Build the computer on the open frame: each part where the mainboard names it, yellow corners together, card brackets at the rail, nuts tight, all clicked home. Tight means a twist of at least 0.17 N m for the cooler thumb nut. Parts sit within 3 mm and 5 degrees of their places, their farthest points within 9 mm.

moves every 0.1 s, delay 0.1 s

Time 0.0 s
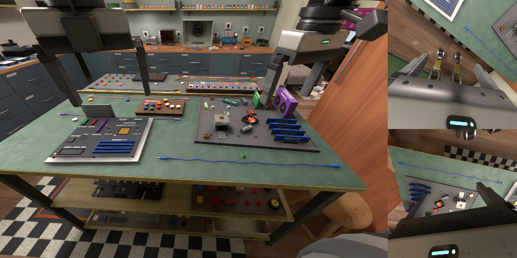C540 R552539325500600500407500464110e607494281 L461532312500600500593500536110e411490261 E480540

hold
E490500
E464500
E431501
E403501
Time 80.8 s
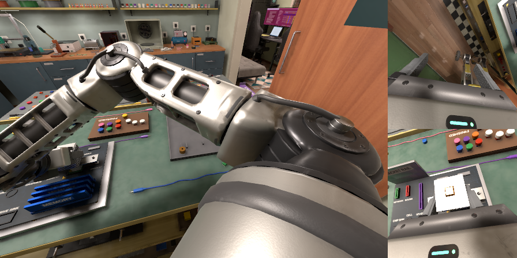C540 R399590323476568570595500532056e468523319 L375533198500600500557500582110e408510143 E445540

R500505501
R500505500
R500505500
R500505500
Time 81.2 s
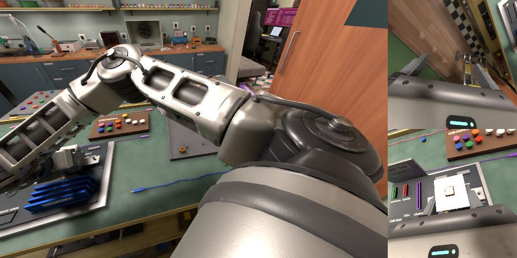C540 R400592323476568570595500532056e468524319 L375533198500600500557500582110e408510143 E445540

R500505500
R499504500
hold
hold
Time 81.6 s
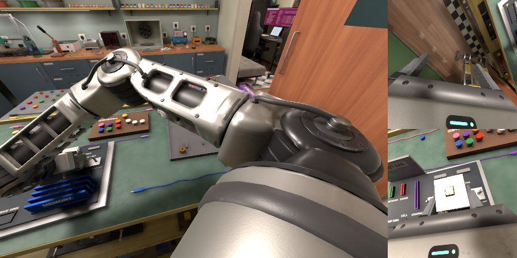C540 R399594323476567570595500532056e468525318 L375533198500600500557500582110e408510143 E445540

hold
hold
R500501501500500500510
R500501501500500500506
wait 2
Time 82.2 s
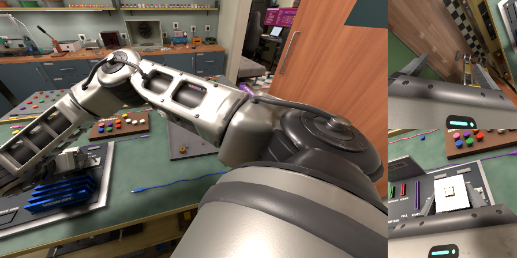C540 R399594324476567570595500532062e468525318 L375533198500600500557500582110e408510143 E445540

R500497499
R500483499
R501467500
R502462500
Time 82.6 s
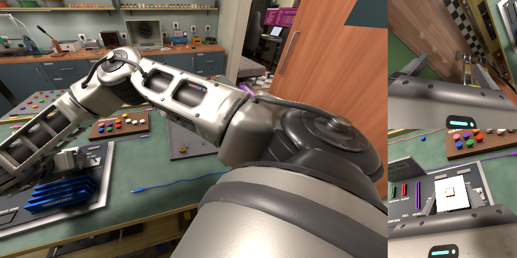C540 R399592323476567570595500532062e468524319 L375533198500600500557500582110e408510143 E445540

R504465502499501499500
R512475504498504499500
R522485508496506499472
R535493512494509498500
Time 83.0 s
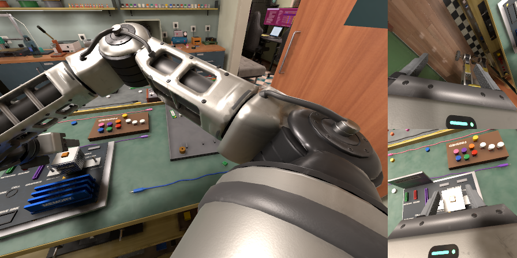C540 R402577324478569569595500530062e472516321 L375533198500600500557500582110e408510143 E445540

R545498515492511498500e528490525
R550502517491512498500
R552505518490513498500
R553507518490513499500
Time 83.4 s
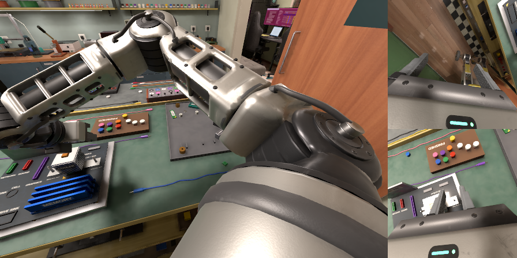C540 R419576330490576564599500516034e483512332 L375533198500600500557500582110e408510143 E445540

R553509518490513499500
R553510518490513500500
R552510517490513500500
R552510517491513500500e550506516
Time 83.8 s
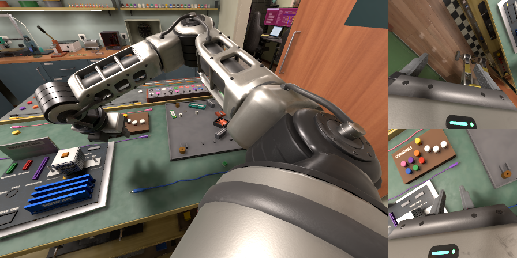C540 R442579338501585553600501497034e502514343 L375533198500600500557500582110e408510143 E445540

R552510518491513501500e553507512
R552510518490513501500
R553511517490513502500
R553511517491513502500
